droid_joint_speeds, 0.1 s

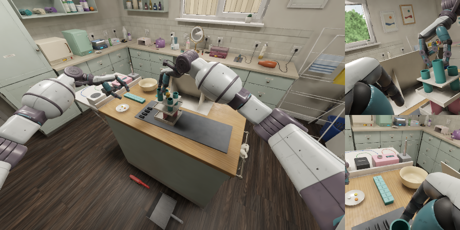R joints 75 24 -57 87 60 -67 43, 791 73 242, -13 38 -91, 95 30 -1, 17, tips 22 31 153, 23 82 155, 9 56 79. L joints 66 47 -43 65 121 -68 -48, 802 310 213, -4 -56 -83, -60 68 -43, 27, tips 21 -25 153, 23 -91 155, 8 -54 93. Torso joints 553. Base. Head 0 43. Camera 131 0 649, 73 0 -68, 0 -100 0

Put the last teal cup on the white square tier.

[-0.12, 0.01, -0.03, -0.01, -0.08, 0.11, -0.03, 0.99, 0.000, 0.000, 0.000, 0.000, 0.000, 0.000, 0.000, 0.000, 0.000, 0.00, 0.01, 0.00, 0.01, 0.00, 0.00, 0.00, 0.77, 0.000, 0.000, 0.000, 0.000, 0.000, 0.000, 0.000, 0.000, 0.000, 0.000, 0.000, 0.000, 0.00, 0.00, 0.00]
